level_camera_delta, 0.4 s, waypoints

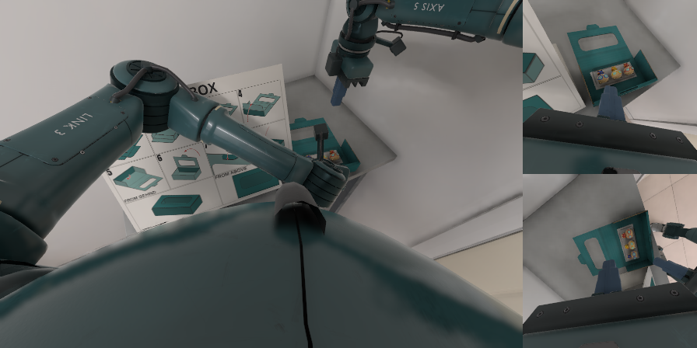R 188 361 456, 0 100 -1, 16 -1 -99, 0. L 142 454 322, 22 70 68, 95 -1 -30, 0. Base. Head 7 57. Camera 1331, 0 84 54, 100 0 0

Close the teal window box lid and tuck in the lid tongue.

R501501500500500500500 L527501488500507499500 B501501534
